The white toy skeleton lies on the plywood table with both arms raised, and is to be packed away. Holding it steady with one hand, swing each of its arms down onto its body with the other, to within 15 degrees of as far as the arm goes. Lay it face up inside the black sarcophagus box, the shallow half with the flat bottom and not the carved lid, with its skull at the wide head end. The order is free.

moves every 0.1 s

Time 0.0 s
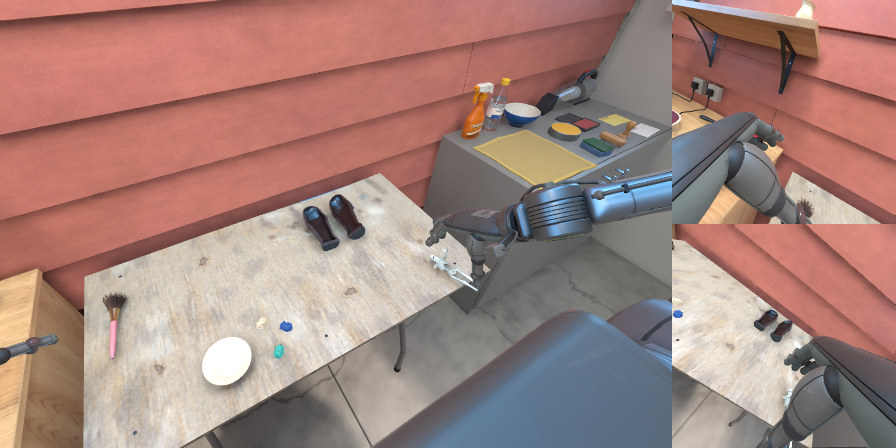C544 R566632364500600500452500588114t518487647i525624648m505625649r485625645l467623622e651535319 L357629325512550586593525473114t518513647i525376648m505376649r485375645l467377622e397650199

R500498498 L500499499
hold
Ri501500500r500488501l500497501
Ri502500500m502500500r500451492l502474508
Ri503500500r502430465l507437495
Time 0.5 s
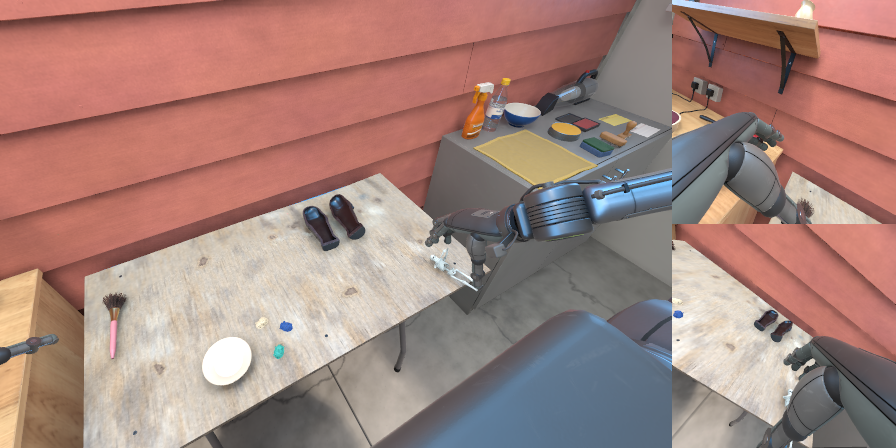C544 R566631363500600499452500588114t518487647i527624649m506625649r485591642l468606628e651535319 L357629326512550586593525473114t518513647i525376648m505376649r485375645l467377622e397650199

Rm502500500r503441437l509428462
Rr503473445l506453446
Rm501500500r501495470l502487457
Rl499502481 L499500498
Rr500500497l500502494
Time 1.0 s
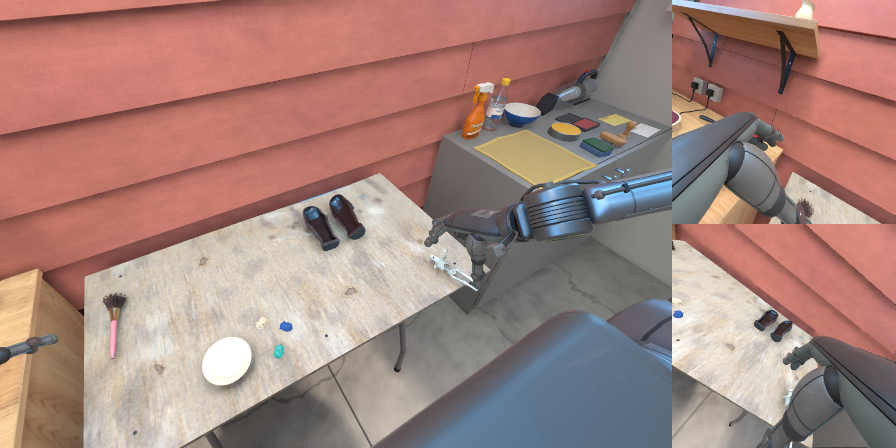C544 R566631363500600499452500588114t518487647i528624648m508625649r488548580l474546573e651535319 L357629326512550586593525473114t518513647i525376648m505376649r485375645l467377622e397650199

Rr500500499l501501497 Lt508496502i500496499m500499500
Rl501500498 Lt544469501i502482492m500489498r500495499l500499500
L500499499t568433484i504466480m500473495r498486495l497495497
Lt559403460i506460471m500459486r496465483l492488492
Lt512398444i505472476m501457476r495466480l488481484
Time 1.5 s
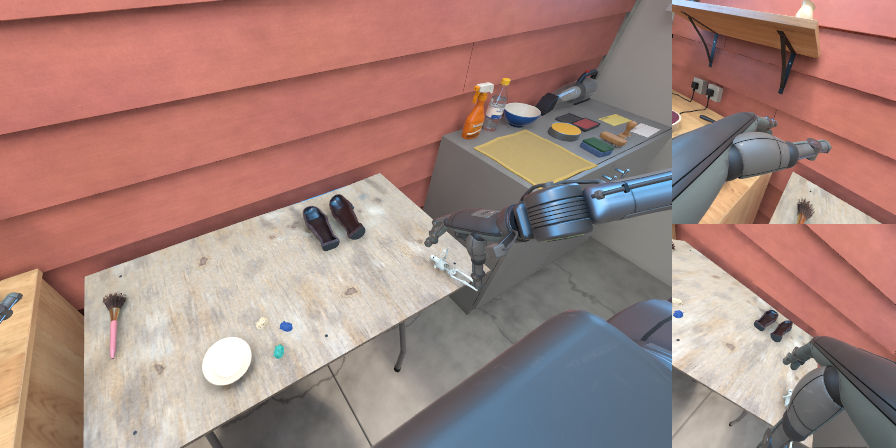C544 R566631363500600499452500588114t518487647i528624648m508625649r488548579l475546571e651535319 L357629325512550586593525473074t594432622i530340628m505340640r482349634l461369617e397650199

Lt479426456m501476484r496472479l489480481
Lt478465478i501494493m500488489r498489490l495493492
Lt489491496i501496496l498497496
Lt498507509i502506506m500532520r500513511l500504503
Lt490514516i503516513m501599517r504568525l503529518
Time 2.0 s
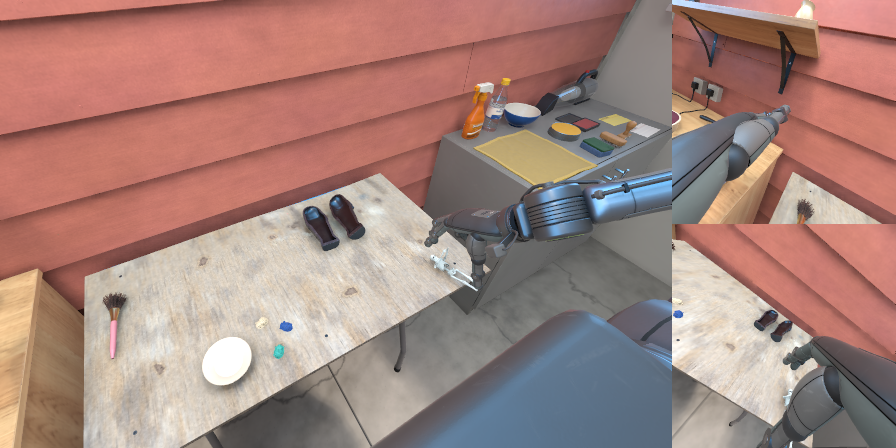C544 R566631363500600499452500588114t518487647i528624648m508625649r488548579l475546571e651535319 L357629326512550586593525473027t570383596i533337624m505340640r480340627l454359607e397650199

Lt480520518i503524518m501626469r508615493l514580511
Lt473518513i501527516m501591433r508605444l520594469
Lt478513508m501532437r506553428l513565445
Lt489507502i500511505l508518453
Lt495503500m500499491l503499480
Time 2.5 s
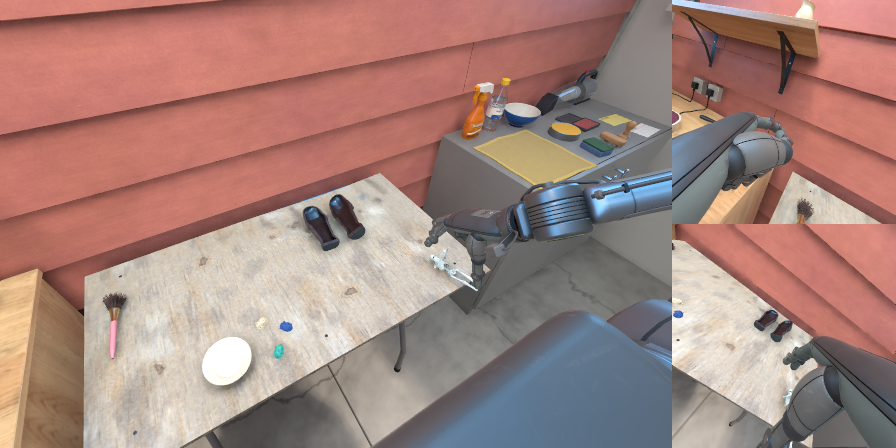C544 R566631363500600499452500588114t518487647i528624648m508625649r488548579l475546571e651535319 L357629325512550586593525473000t540405613i534367643m507452579r488456574l473457572e397650199

Ri500499500 Lt500503500i500502501r500499495l501498493
R501499500t500504501i500494501m500496500 L503499502500502501500t500502500l501499498
R502501502501500500500t500507501i500491501m500493500 L508497507500505504500m500500499l500500499
R504502504502499501500t500510501i500489500m500490500 L515495515499509507500
R505503505t500510500i500489500m500489500 L522494523499514510500
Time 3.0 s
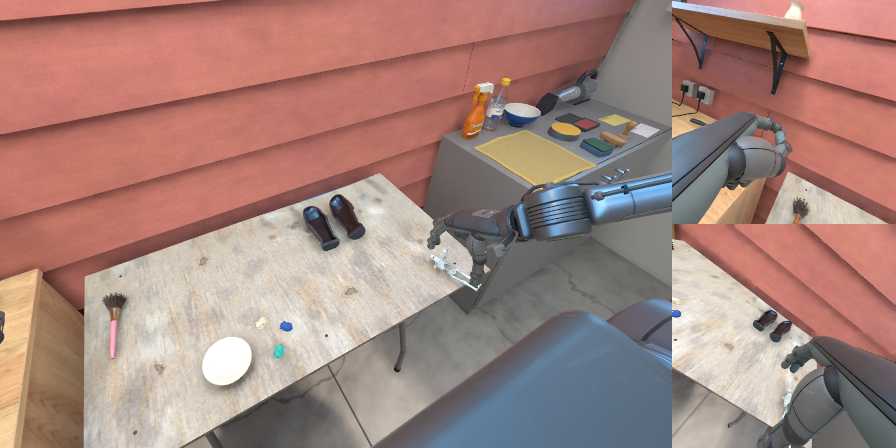C544 R567632364499600500452500587103t518494648i528614650m508618649r488548579l475546571e652536319 L360629328514551585591528468000t539407613i534369644m506452576r488455570l474455565e397650201

R507504506503499502500t500510500i500490500m500489500 L527493528498517512500
R506504508503499502500t500510500i500490500m500489500 L529494531499519514500
R508505509504499502500t500511500i500490500m500489500 L531495532499520515500
R509506510504499502500t500511500i500489500m500489500 L531498532499520515500
R511507512505499503500t500511500i500489500m500489500 L532500532498520514500
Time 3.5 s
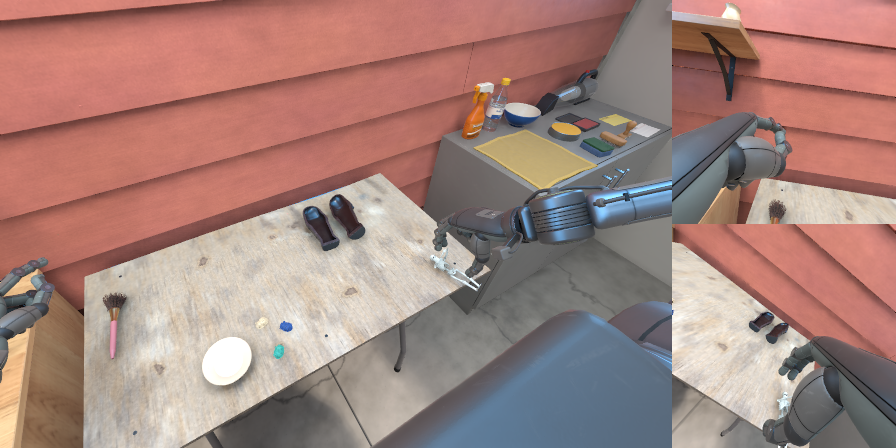C544 R570635369497600505450494586066t518512648i528596649m507598649r488548579l475546571e652536317 L373627342525557578570545444000t539407613i534369644m507452576r488455569l474455565e400651212

R512509513505499503500t500510500i500489500m500489500 L532503533498520514500
R512509514505498503500t500510500i500489500m500489500 L532505533498520514500
R512509514505498503500t500509500i500489500m500489500 L532507533498520515500
R512509515506498503500t500510500i500494500m500490500 L532508532498520515500
R512509515506498503500t500509500i500496500m500495500 L532510533498520514500
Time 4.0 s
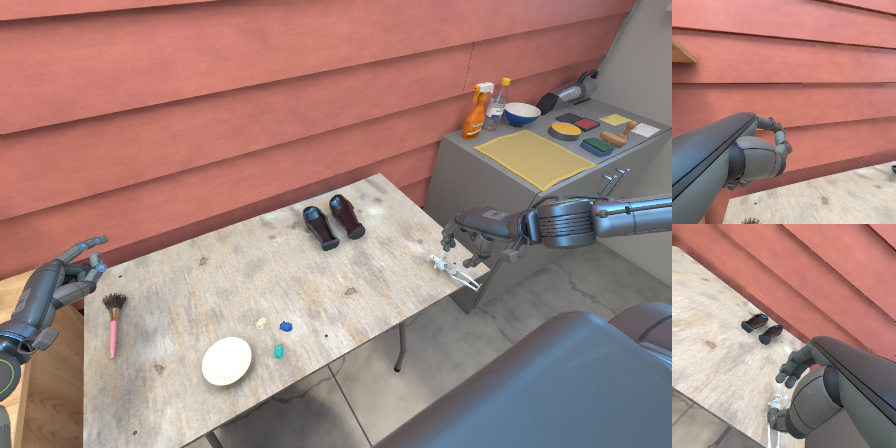C544 R574639376492599512448486584036t518527648i528581649m507581649r488548579l475546571e655543312 L387631355533566568541555427000t539407613i534369644m507452576r488455569l474455565e403651227

R512509515506498503500t500504500m500496500 L533511533498520514500
R513509515505498503500m500499500 L533512533499520514500
R512509515505499503500t500505499i500496499m500496499r500500499l500500499 L533514533499520514500
R512509515505499504500t500502500i500499500m500499500r500500499l501500500 L533516533498520515500
R511508514505499503500r501500500l501500500 L533517533498520515500
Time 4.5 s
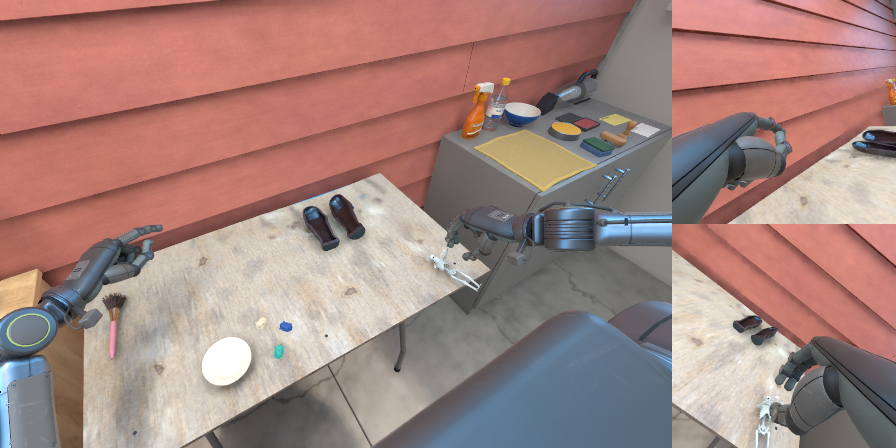C544 R579644383487597519447477582027t518533648i528578649m507578649r488548578l475546571e658554306 L401637369536575556507558419000t539407613i534369644m507452576r488455569l474455565e407647244

R511508513505499503500i500502500m500501500r500500501 L533519533498520515500
R510507511505499503500m500501500 L533521533498520514500
R509506510505499502500 L533523533498520514500
R508505508504499502500 L533525533498519514500
R507504507503499502500 L534528533498519515500
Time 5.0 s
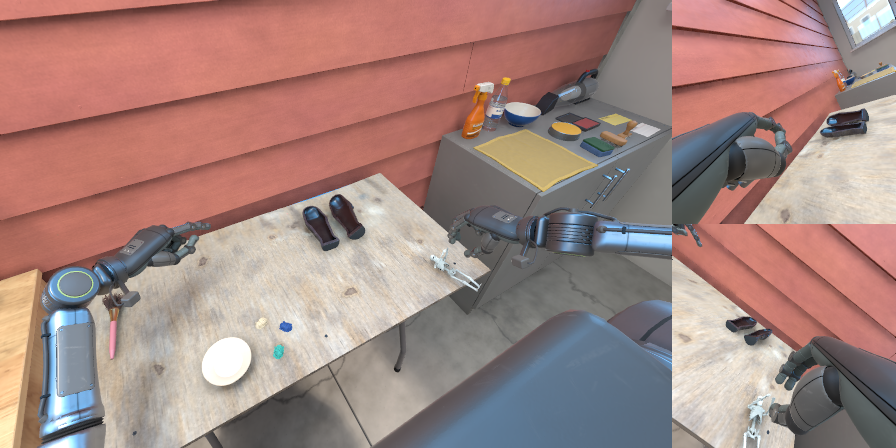C544 R583647388483596524447470579029t518532648i528579649m507579649r488548579l475546571e659563301 L415647383533583544472553420000t539407613i534369644m507452576r488455569l474455565e411641261

R506503506 L533530531498518514500
R504502504502499501500 L531529529498518513500
R503501503 L525525524499515511500
R502500501502500501500 L518518518499511509500
L512511510500507505500
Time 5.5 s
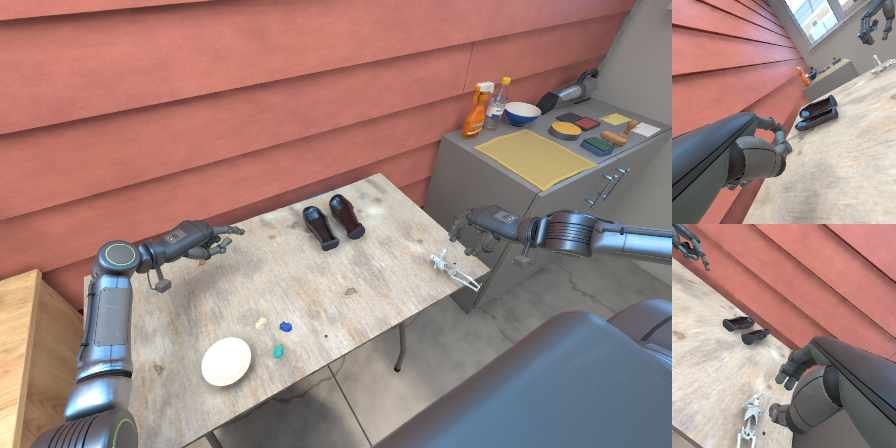C544 R584649391482595526446468578029t518532648i528579649m507579649r488548579l475546571e659567300 L426659393528589535447545428000t539407613i534369644m507452576r488455569l474455565e415631276

R502498498501500500500 L506504504500503503500
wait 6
L499498498
hold
L499498498
hold
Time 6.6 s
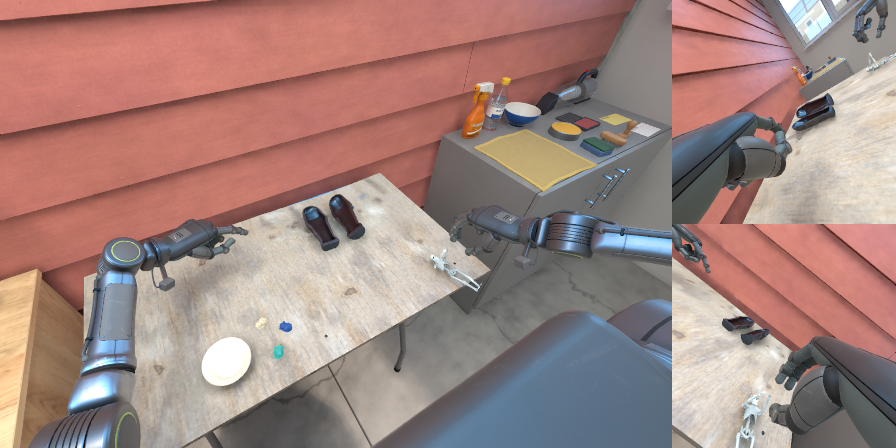C544 R585649391482595527446468578029t518532648i528579649m507579649r488548579l475546571e659568299 L427659394527590535445544429000t539407613i534369644m507452576r488455569l474455565e416630278

hold
R496502502
R492508507
R487514512
R484518515
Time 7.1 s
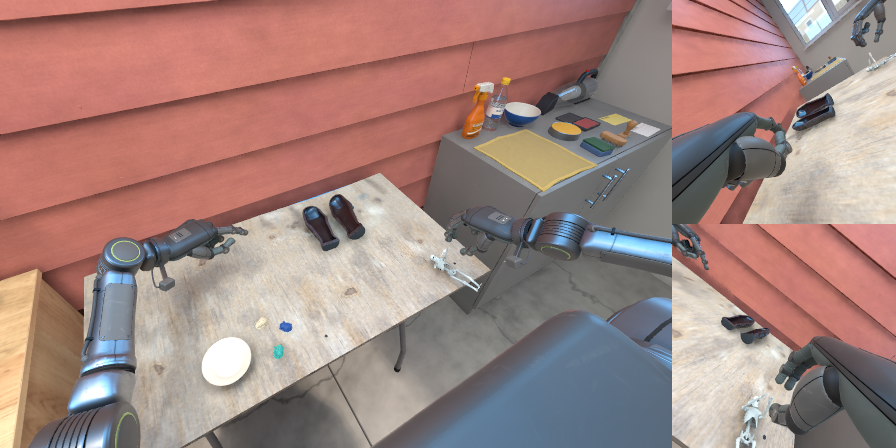C544 R583652393482595527446468578029t518532648i528579649m507579649r488548579l475546571e657576299 L427659394527590535445544429000t539407613i534369644m507452576r488455569l474455565e416630278

R485520513500500501500
R488520509
R493519505
R497518501
R499513500
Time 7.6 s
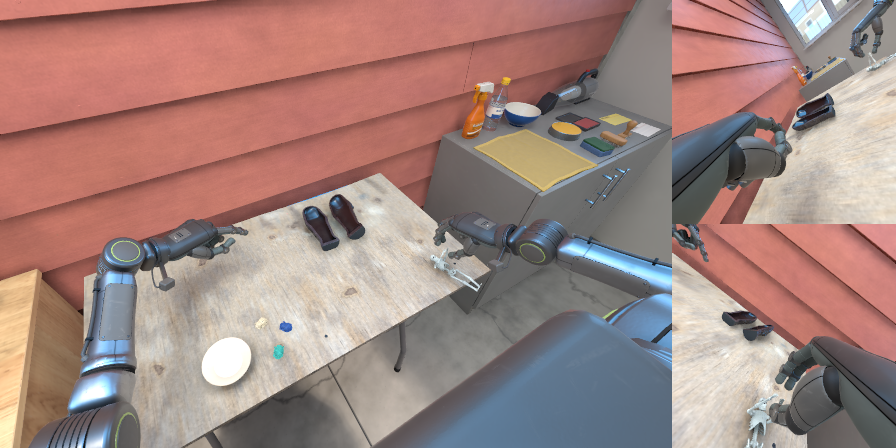C544 R579660398481595527446467578029t518532648i528579649m507579649r488548579l475546571e651594297 L427659394527590535445544429000t539407613i534369644m507452576r488455569l474455565e416630278

hold
hold
Rt500502500
Rt500505500i500497500m500496500
Rt500506500i500496500m500495500
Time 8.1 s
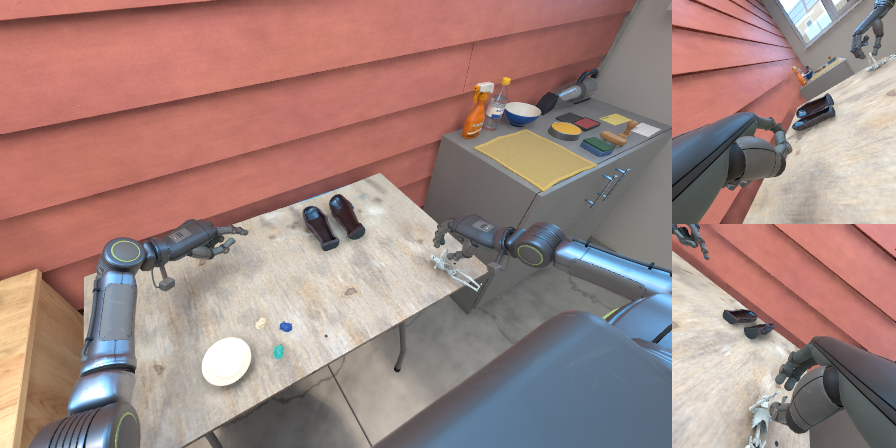C544 R579662398481594527447467578024t518535648i528578649m507577649r488548579l475546571e650597297 L427659394527590535445544429000t539407613i534369644m507452576r488455569l474455565e416630278

Rt500505500i500496500m500495500
Rt500505500i500496500m500495500
Rt500505500i500496500m500495500
Rt500505500i500496500m500495500
Rt500505500i500495500m500495500
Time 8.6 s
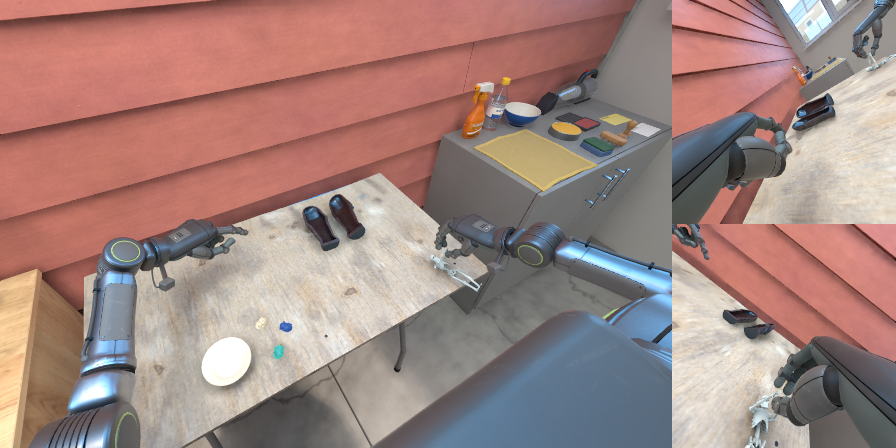C544 R579662398481594527447467578009t518543648i528571649m507569649r488548579l475546571e650597297 L427659394527590535445544429000t539407613i534369644m507452576r488455569l474455565e416630278

Rt499505500i500495500m500495500
Rt499505500i500495500m500495500
Rt500505500i500495500m500495500
Rt500501500i500495500m500499500
Ri500495500
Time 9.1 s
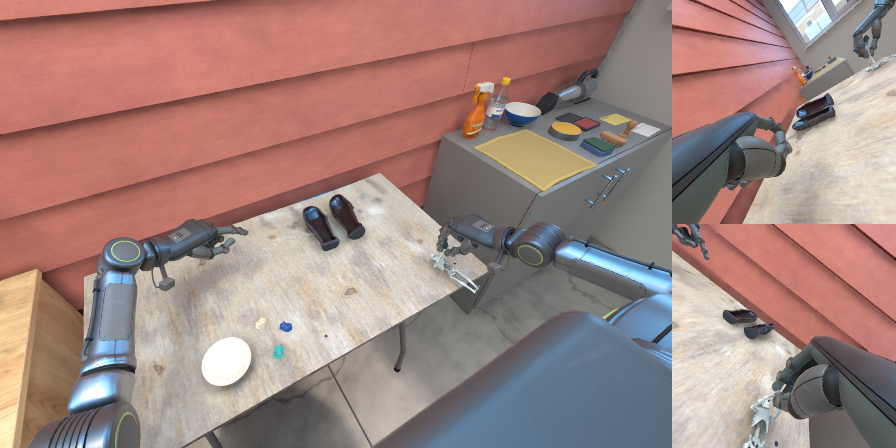C544 R579662398481594527447467578000t518546649i529565650m508564650r488548579l475546571e650597297 L427659394527590535445544429000t539407613i534369644m507452576r488455569l474455565e416630278

Rt500506498i499499499m500497499r500500499l500500499
Rt501511497i499498499m500495498r500500497l500500497
Rt501512496i499498498r500500496
Rt501510497i499496498l501500497
Ri499495498r500500497l501501497
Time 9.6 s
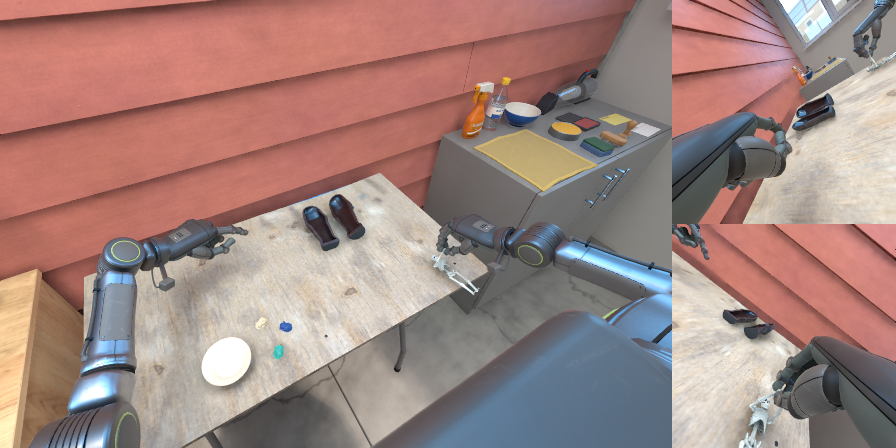C544 R579662398481594527447467578000t518550648i528565649m508563649r488548575l475547568e650597297 L427659394527590535445544429000t539407613i534369644m507452576r488455569l474455565e416630278

Rm499495498r500500497l501501497
R499493498r500500497l500501497
R499485498r500501497l500500497
R500479498m500496498r500501497l500500497
R500477498
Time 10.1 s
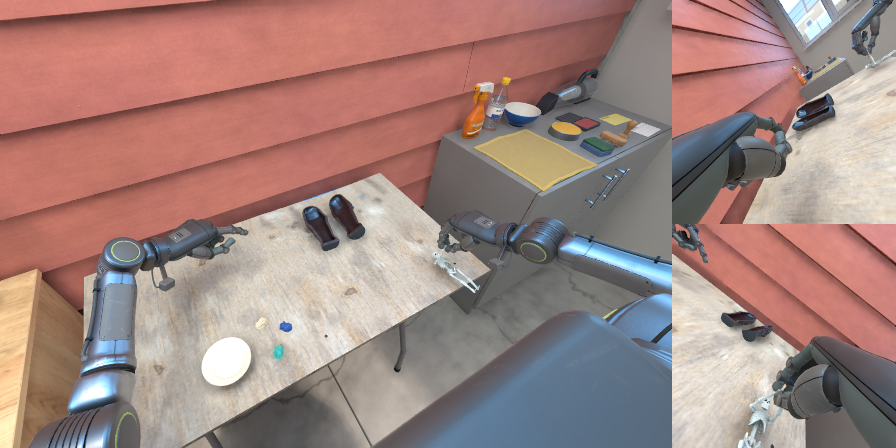C544 R579659398481594527447467578000t518549648i528565649m507563649r489548570l475548563e652593298 L427659394527590535445544429000t539407613i534369644m507452576r488455569l474455565e416630278

R499482498r500501497l500501498
R499489498
hold
Rr499502499l500501499
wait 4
R500497498
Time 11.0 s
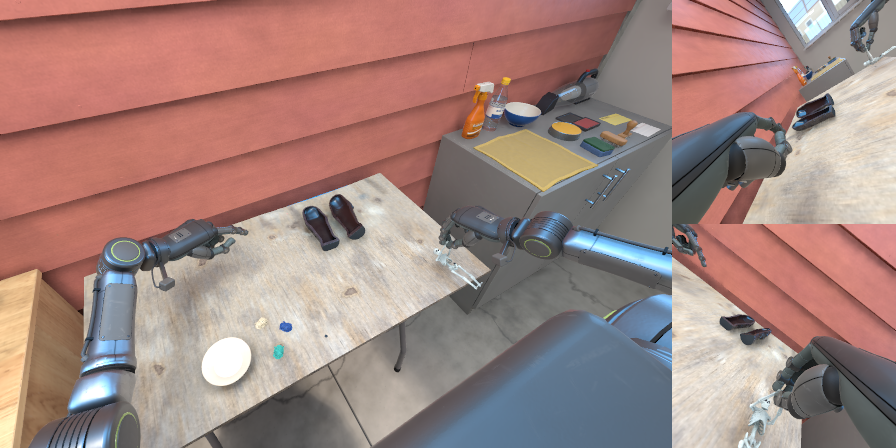C544 R578655398481594527446467578000t518549648i528565649m508563649r488551567l474549561e653588299 L427659394527590535445544429000t539407613i534369644m507452576r488455569l474455565e416630278

R500496497
hold
R499497497
hold
hold
hold
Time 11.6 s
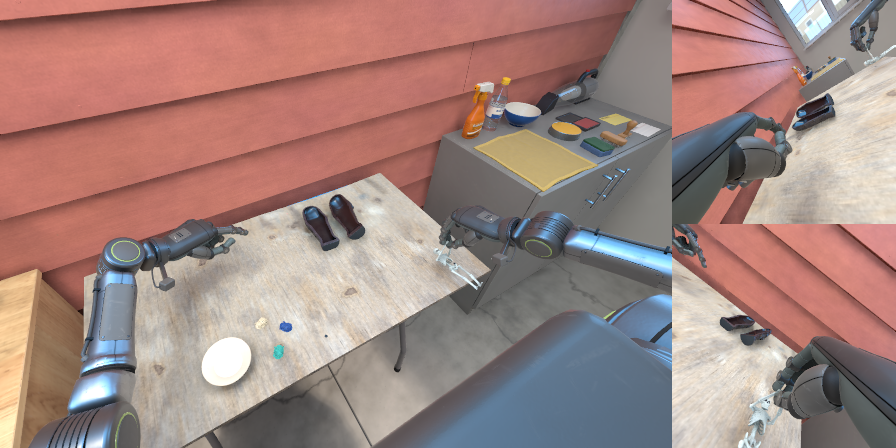C544 R578655397481594527447467578000t518549648i528565649m508563649r488551567l474549561e654587299 L427659394527590535445544429000t539407613i534369644m507452576r488455569l474455565e416630278

R493490499
R484483500
R468477501500499500500
R454478502500498500500
R442484502
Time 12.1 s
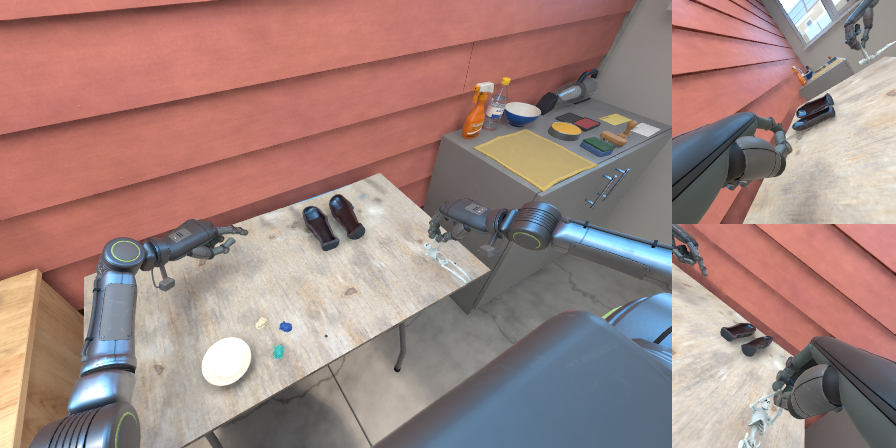C544 R570649398481595526446467578000t518549648i528565649m508563649r488551567l474549561e652588303 L427659394527590535445544429000t539407613i534369644m507452576r488455569l474455565e416630278

R435489503501498500500
R430494504501498500500
R428496504500497500500
R428498504500497500500
R428498504500497500500
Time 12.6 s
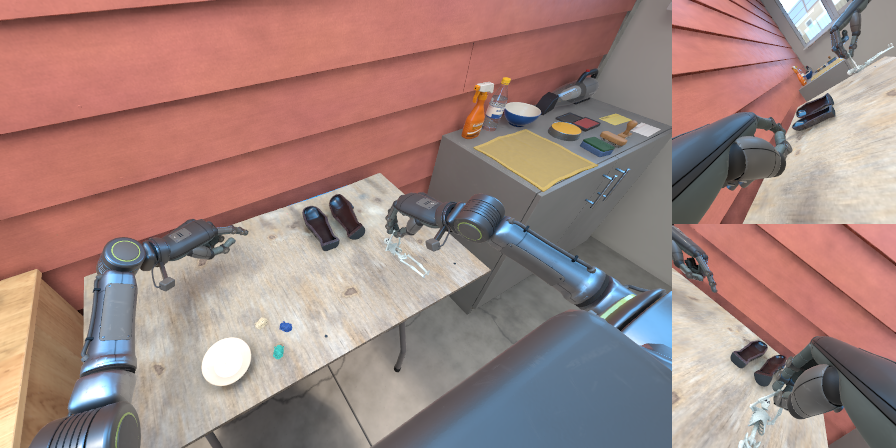C544 R539647401480595526443467575000t518549648i528565649m508563649r488551567l474549561e631617311 L427659394527590535445544429000t539407613i534369644m507452576r488455569l474455565e416630278

R428498504
R428498504500498500500
R428498504500498500500
R429498504500498500500
R429498504500498500500
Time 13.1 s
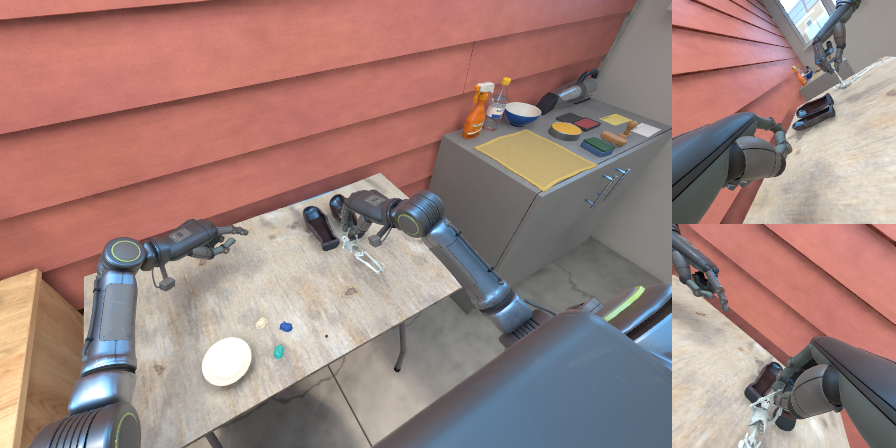C544 R510647403479595525441467574000t518549648i528565649m508563649r488551567l474549561e596640318 L427659394527590535445544429000t539407613i534369644m507452576r488455569l474455565e416630278

R429498504500498500500
R428498504501497500500
R428498504
R428498504501498500500
R429499504500498500500
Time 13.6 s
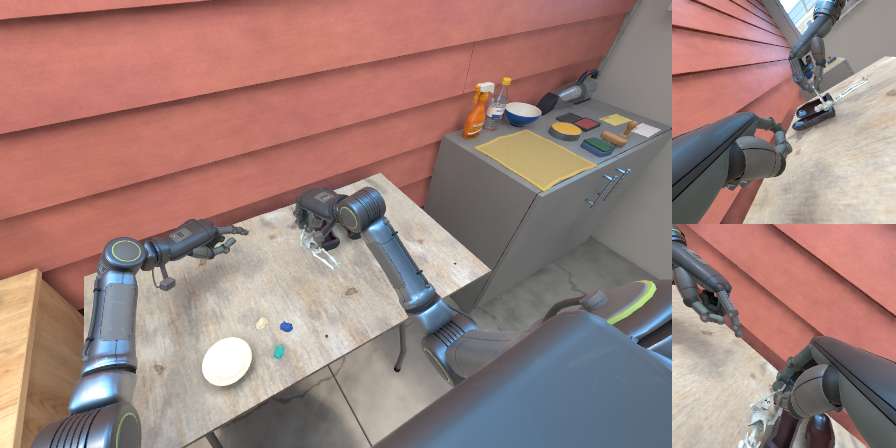C544 R483647406479595525439467572000t518549648i528565649m508563649r488551567l474549561e560647320 L428659394527590535445544429000t539407613i534369644m507452576r488455569l474455565e417630278

R433502504500498500500
R440507503500498500500
R456517502
R472526501501499501500
R488530500t501507498r500501499
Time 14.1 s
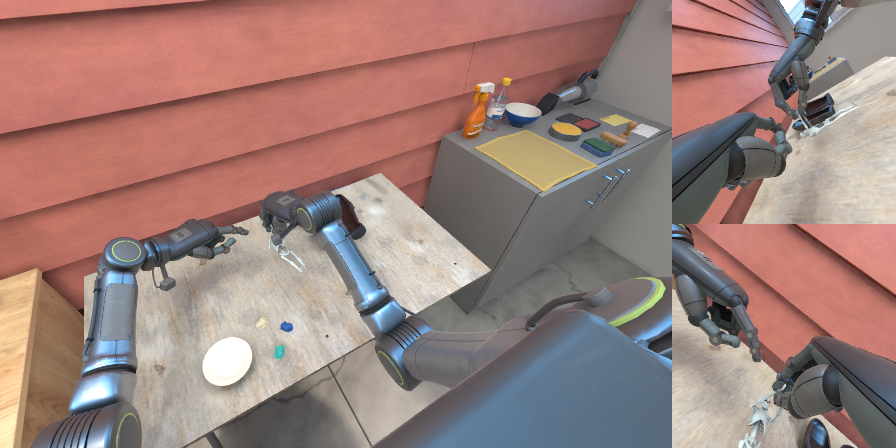C544 R460653408479595524437468570000t518549648i528565649m508563649r488551567l474549561e538646319 L428659394527590535445544429000t539407613i534369644m507452576r488455569l474455565e417630278

R497527499
R501517499
R501508499
hold
hold
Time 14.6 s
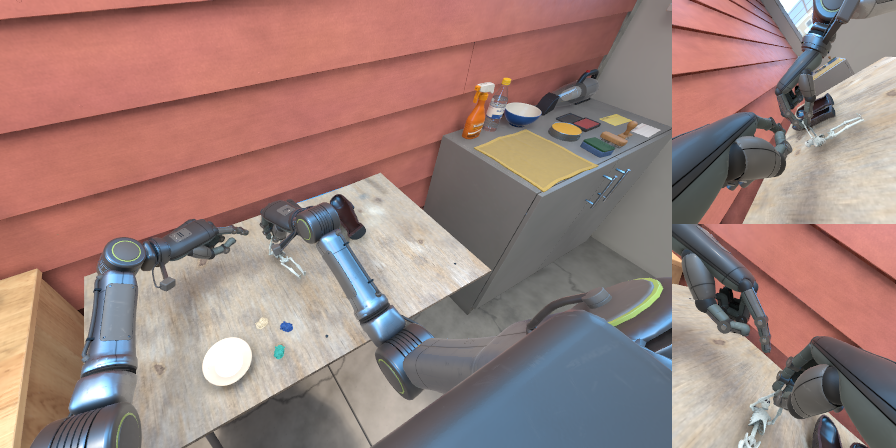C544 R459659408478594524437467570000t518549648i528565649m508563649r488551567l474549560e538648316 L428659394527590535445544429000t539407613i534369644m507452576r488455569l474455565e417630278

hold
hold
hold
R501499500
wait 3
R501503499
R501507499
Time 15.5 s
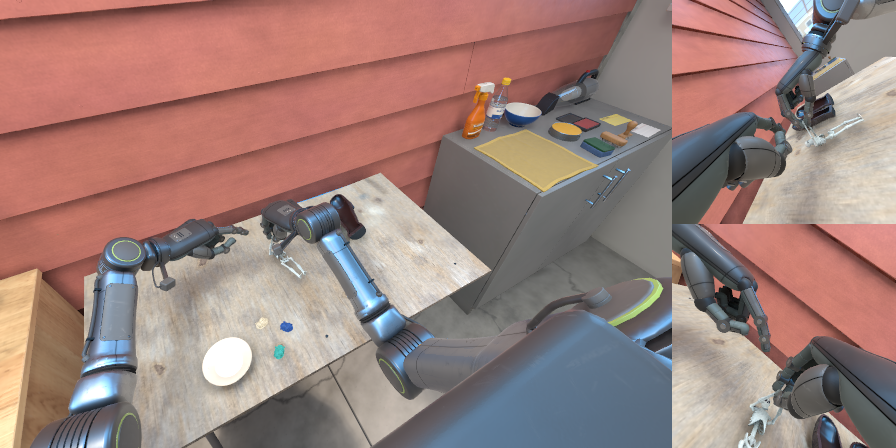C544 R459659408478594524437467570000t518549648i528565649m508563649r488551567l474549560e538648316 L428659394527590535445544429000t539407613i534369644m507452576r488455569l474455565e417630278

R501510499
R500509499
R500506499
Rt500506498i499497499
Rt500502500i500499500m500499500
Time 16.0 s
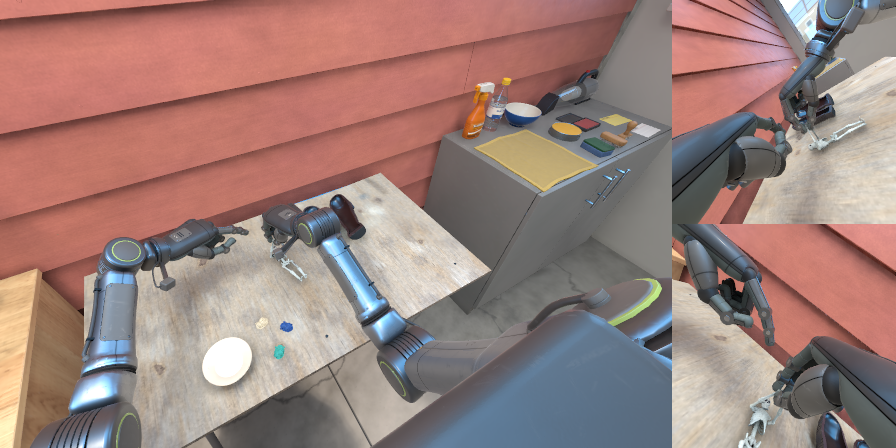C544 R460663408478594524437467570000t518549648i528565649m508563649r488551567l474549560e538648315 L428659394527590535445544429000t539407613i534369644m507452576r488455569l474455565e417630278

Rt500499500i500501500m500501500
hold
Rt500499500i500501500m500501500
Rt500499500i500501500m500501500
Rt500496500i500503500m500503500
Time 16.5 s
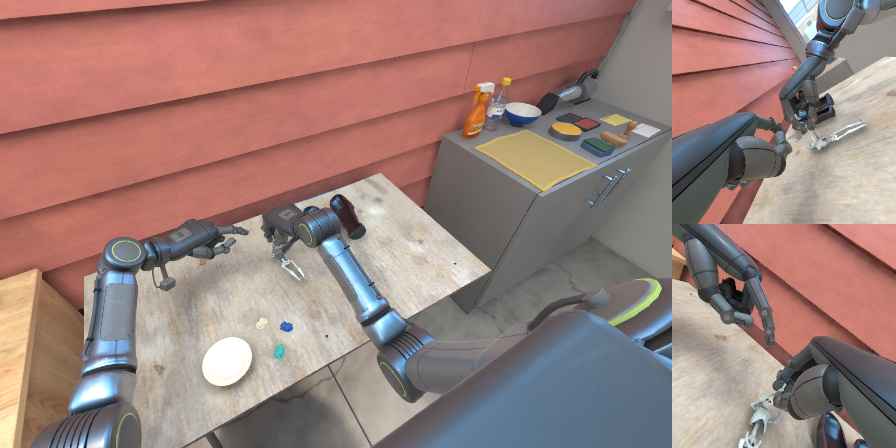C544 R460663408478594524437467570000t518548648i528567649m508564649r488551567l474549560e538648315 L428659394527590535445544429000t539407613i534369644m507452576r488455569l474455565e417630278

Rt500492500i500506500m500507500r500498503l500499502
Rt500490500i500509500m500509500r500497504l500499504
Ri500506500r500498508l501497505
Rr500499506l501498506
Ri500499500r500499505l500500504
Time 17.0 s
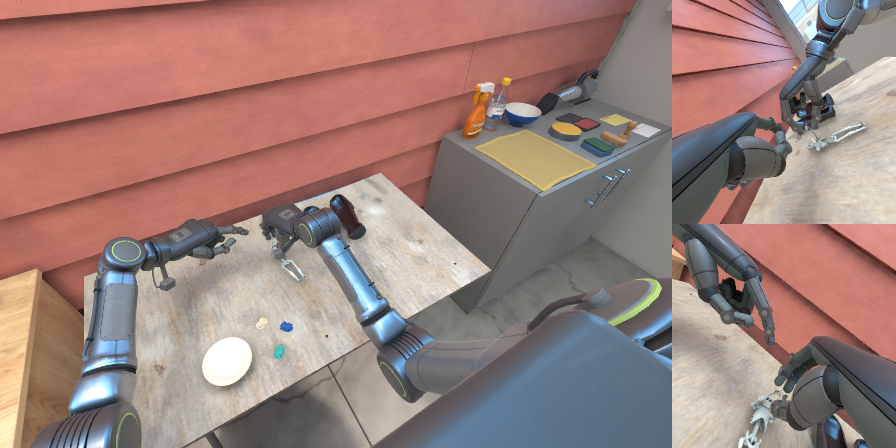C544 R460663408478594524437467570019t518537648i528575649m508574649r488548575l474546567e538648315 L428659394527590535445544429000t539407613i534369644m507452576r488455569l474455565e417630278

R500497499i500499500r500499503l500500504 L501499499
R500488499r500500502 L504500501
R502479497t500504500i500498500m500498500r500500503l501499502 L509502503
R510478489501499500500t500507500i500495500m500494500r500500502 L514503506
R519484479502498500500i500495500l501500501 L518505508
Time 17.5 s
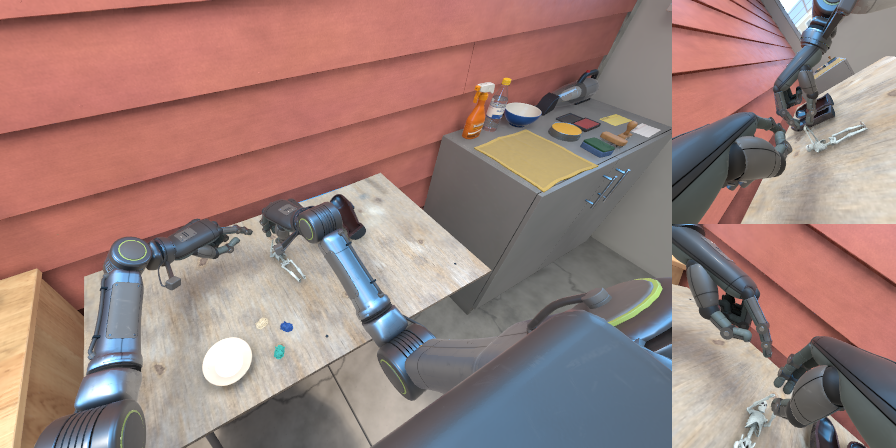C544 R461657407478594525437467570011t518542648i528571649m508570650r488548579l475546570e539648315 L431660395527590535445544429000t539407613i534369644m507452576r488455569l474455565e419629279

R529496469503498501500t500506500i500494500m500494500 L520506510
R533505465504498501500t500506500i500494500m500494500 L521507511
R531515468503498501500t500506500i500494500m500494500 L519509509
R524522474t500505500i500494500m500495500 L515511508
R516527481t500505498i499497499m500497499r500500499 L509514504
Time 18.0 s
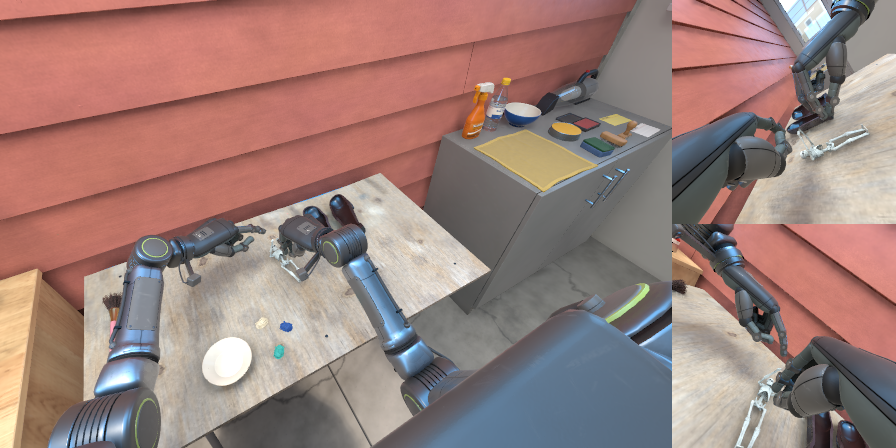C544 R472661395476593528435463566000t518549649i529563650m508562650r488548579l475546571e548654302 L438665400527590534445544429000t539407613i534369644m507452576r488455569l474455565e423627283

R512531485t500507497i499496498m499496498r500501497l500501498 L505515502
R508529489t500506498i499497499r500500497l500500497 L502514500
R507525491r500500496l500500497 L501511499
R504516494m500497499r500500497l500500497
R502508496r500501497 L500502498
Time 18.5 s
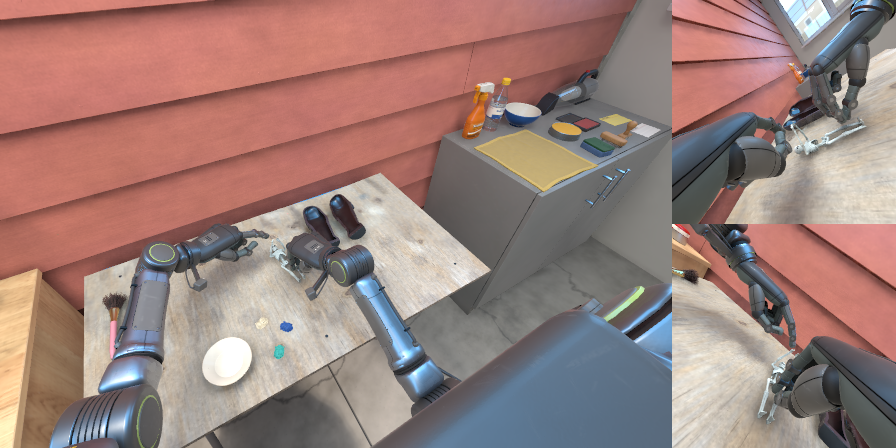C544 R476672391476593528435463566000t518550648i528561649m507561649r488548574l474547567e552657293 L439670400527590535445544429000t539407613i534369644m507452576r488455569l474455565e424627283

Rt501504499i500498499m500498499
Rm500498499r500501500
Rl501500501
Rr500500501
R500498499
Rt500504499
R499498499
Ri499499500
Rr500500501
hold
Rt500503499l500500501
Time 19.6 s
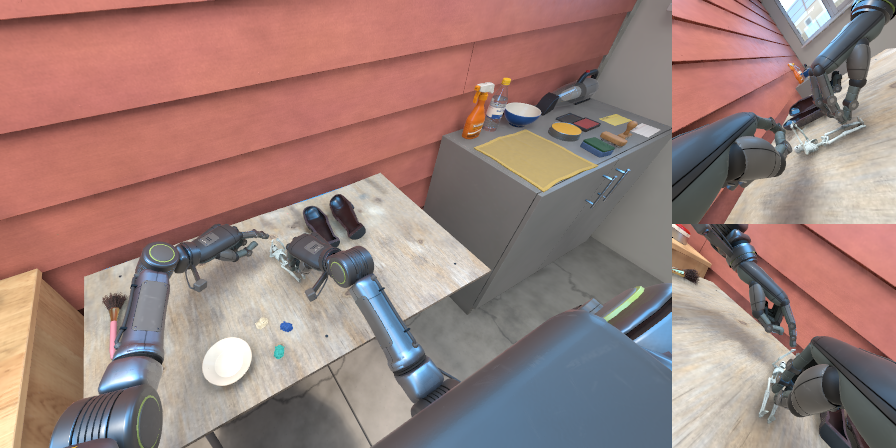C544 R476672391476593528435463567000t518550648i528562650m507561649r489549575l475547568e552657293 L439670400527590535445544429000t539407613i534369644m507452576r488455569l474455565e424627283

hold
Rr500500501
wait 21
R499503499501502500500 L501502499500499499500
R498507499502504500500 L503506500500497499500
R498510498502505499500 L504509500500496499500
R498508498 L504509500500496500500
